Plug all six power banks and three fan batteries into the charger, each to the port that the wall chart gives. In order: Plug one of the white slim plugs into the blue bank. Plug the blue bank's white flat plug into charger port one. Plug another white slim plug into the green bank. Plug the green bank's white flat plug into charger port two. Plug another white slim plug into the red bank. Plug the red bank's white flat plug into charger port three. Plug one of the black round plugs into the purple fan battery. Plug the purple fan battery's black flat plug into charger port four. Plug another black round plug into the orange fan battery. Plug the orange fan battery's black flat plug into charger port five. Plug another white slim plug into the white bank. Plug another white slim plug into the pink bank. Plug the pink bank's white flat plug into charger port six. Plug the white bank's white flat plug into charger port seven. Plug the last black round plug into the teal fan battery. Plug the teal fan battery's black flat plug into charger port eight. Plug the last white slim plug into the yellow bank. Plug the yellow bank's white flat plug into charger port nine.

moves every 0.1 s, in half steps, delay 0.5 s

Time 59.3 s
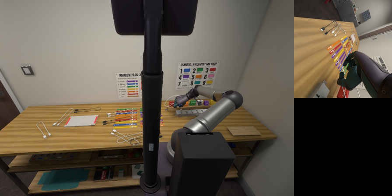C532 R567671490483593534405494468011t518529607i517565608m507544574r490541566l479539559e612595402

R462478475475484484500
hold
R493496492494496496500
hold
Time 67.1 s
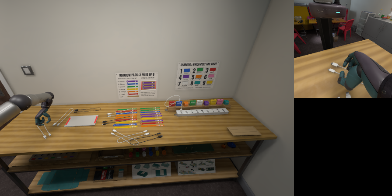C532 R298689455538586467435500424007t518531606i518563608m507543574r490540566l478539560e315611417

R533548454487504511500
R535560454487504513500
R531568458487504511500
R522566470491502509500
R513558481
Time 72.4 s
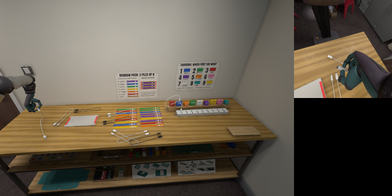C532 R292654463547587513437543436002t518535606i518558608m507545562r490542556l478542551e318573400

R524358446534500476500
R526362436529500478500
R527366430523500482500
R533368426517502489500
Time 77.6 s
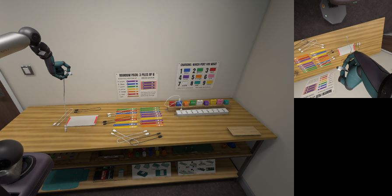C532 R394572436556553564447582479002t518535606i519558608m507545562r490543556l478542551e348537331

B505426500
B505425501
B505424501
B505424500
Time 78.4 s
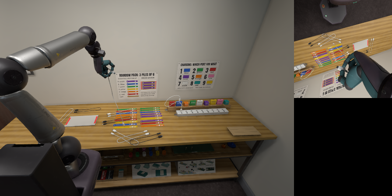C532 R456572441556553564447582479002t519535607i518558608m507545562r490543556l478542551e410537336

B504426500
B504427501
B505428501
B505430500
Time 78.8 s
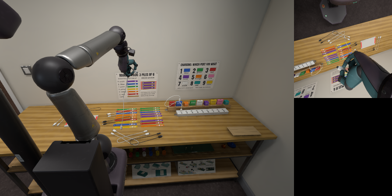C532 R489572444556553564447582479002t519535607i518558608m507545562r490543556l478542551e443537339

B504432500
B504434500
B504436501
B504438501
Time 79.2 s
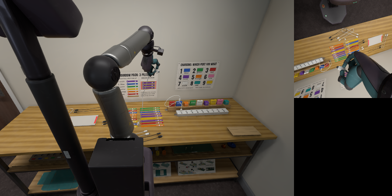C532 R521572447556553564447582478002t519535607i518558608m507545562r490543556l478542551e475537342

B504440500
B504443500
B504447500
B503450500
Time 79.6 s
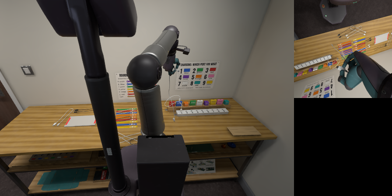C532 R550572449556553564447582478002t519535607i518558608m507545562r490543556l478542551e505537344

B503453500
B503456501
B503459501
B502463500
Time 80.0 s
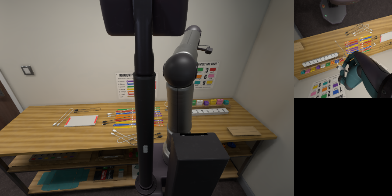C532 R577572452556553564447582478002t519535607i518558608m507545562r490543556l478542551e531537347

B502467500
B502471500
B502475500
B501479500
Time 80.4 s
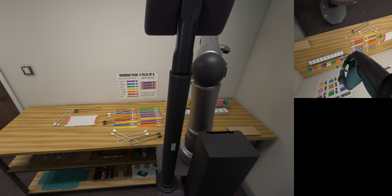C532 R597572454556553564447582478002t519535607i518558608m507545562r490543556l478542551e551537349

B501483500
B501487500
B501492500
B500496500
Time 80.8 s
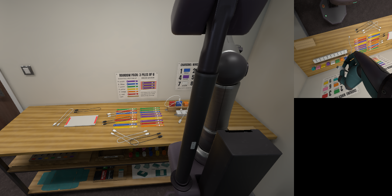C532 R612572455556553564447582478002t519535607i518558608m507545562r490543556l478542551e566537350

hold
hold
hold
hold
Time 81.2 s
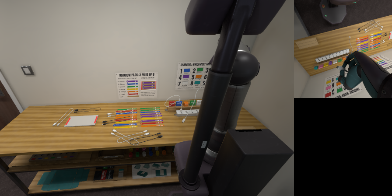C532 R620572456556553564447582478002t519535607i518558608m507545562r490543556l478542551e574537351

hold
hold
Rt501518490
hold
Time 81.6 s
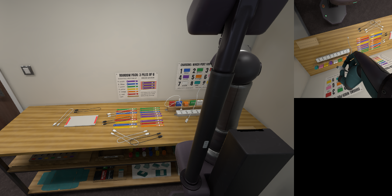C532 R620572456556553564447582478002t519535607i518558608m507545562r490543556l478542551e575537351

hold
hold
hold
hold
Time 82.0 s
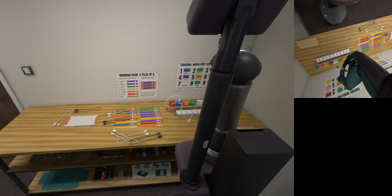C532 R620572456556553564447582478002t519535607i518558608m507545562r490543556l478542551e575537351

hold
hold
hold
hold
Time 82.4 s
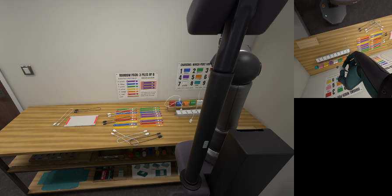C532 R620572456556553564447582478002t518535607i518558608m507545562r490543556l478542551e575537351

hold
R498524496
R496554496
R492590504502500498500
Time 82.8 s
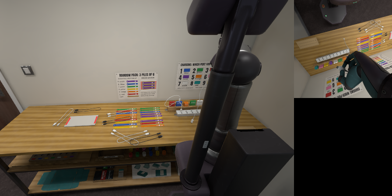C532 R620572456556553564447582478002t518535607i518558608m507545562r490543556l478542551e575537351

R491616517502500496500
R490628537504498494500
R493630556504494494500
R496626572506490494500
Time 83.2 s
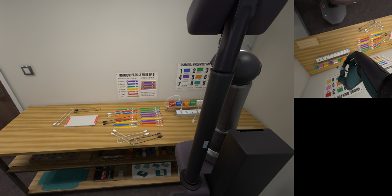C532 R620573456556553564447582478002t518535607i518558608m507545562r490543556l478542551e575537351

R497622584508488496500
R497618590510486499500
R497616592512484503500
R497614594512482507500e609520596
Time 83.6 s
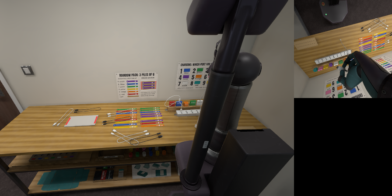C532 R619589458557551565449583479002t518535607i518558608m507545562r490543556l478542551e575537350

R499614596515480511500
R499612596513480515500
R499610598513482521500
R501608600508484528500
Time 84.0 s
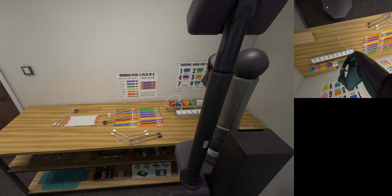C532 R618609471555547569453586479002t518535607i518558608m507545562r490543556l478542551e588536360

R501608600504486536500
R504606604500488544500
R506604604497490552500
R506598602497494562500
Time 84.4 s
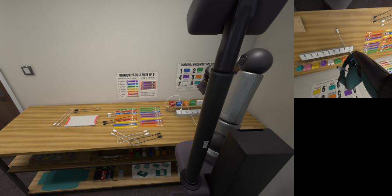C532 R618627486546545577450585480002t518535607i518558608m507545562r490543556l478542551e605540376

R505590596498498568500
R505582588502504572500
R504574580504508574500
R504568574510514576500
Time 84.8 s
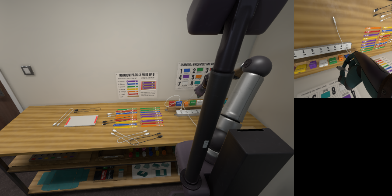C532 R617644503531549581438575478002t518535607i518558608m507545562r490543556l478542551e623552393

R502564570512516573500
R501556558513518563500
R503544546513516551500
R502528528
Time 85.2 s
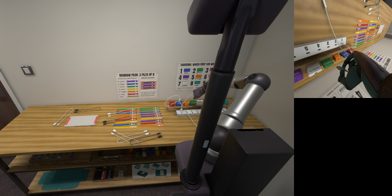C532 R616659519510558581417549475002t518535607i518558608m507545562r490543556l478542551e644578406

R501514514505506518500
hold
hold
hold
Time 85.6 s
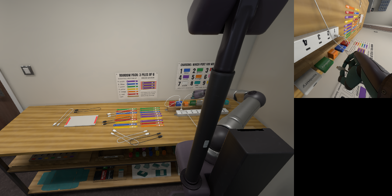C532 R616670531494555583402514484002t518535607i518558608m507545562r490543556l478542551e654607411

hold
hold
hold
R496496496
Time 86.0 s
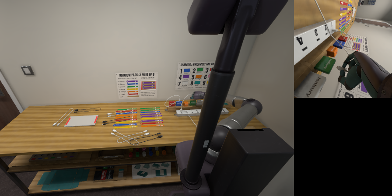C532 R616673535490551585401500489002t518535607i518558608m507545562r490543556l478542551e655617412

hold
R496496498
hold
hold
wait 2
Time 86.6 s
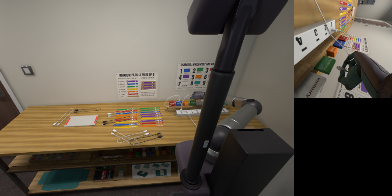C532 R616673535490551585401500489002t518535607i518558608m507545562r490543556l478542551e655618412

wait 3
R502506498500504498500
R504512500500508496500
R504516500
R502514500
R500510498
R500508498
hold
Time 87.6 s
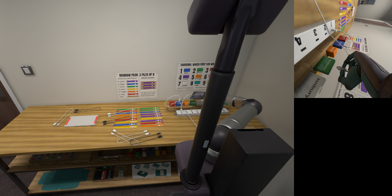C532 R616673535491551585401500489002t518535607i518558608m507545562r490543556l478542551e655617412

R500504498
R498504498
R498506498
R498506498
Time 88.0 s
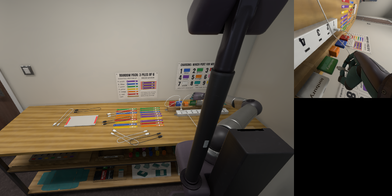C532 R616676535494551586400501492002t518535607i518558608m507545562r490543556l478542551e655618412

R500508496
hold
hold
R500506498
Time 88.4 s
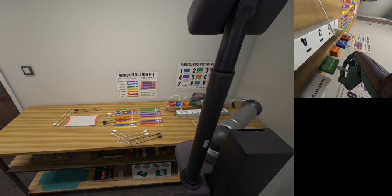C532 R617677535494551586400501492002t518535607i518558608m507545562r490543556l478542551e655619412

hold
hold
hold
R502506498500500506500
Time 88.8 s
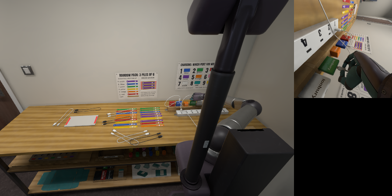C532 R616677535494551586400501492002t517535607i518558608m507545562r490543556l478542551e655619412

R504506498499500520500
R506508498499500526500
R506508498499500520500
R502508498500500504500
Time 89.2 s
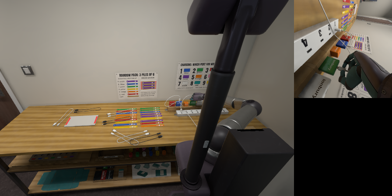C532 R616677535494551586400501492002t517535607i518558608m507545562r490543556l478542551e655619412

R498506498501500482500
R494506498502502464500
R490506499503500454500
R490508497504500458500
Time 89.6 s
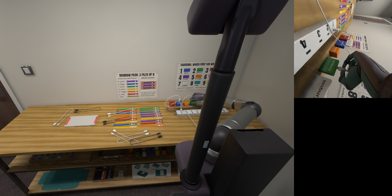C532 R617677535490551586401494492002t516535607i518558608m507545562r490543556l478542551e656622411

hold
R500506496500500494500
R506506498499500518500
R510506497496500534500
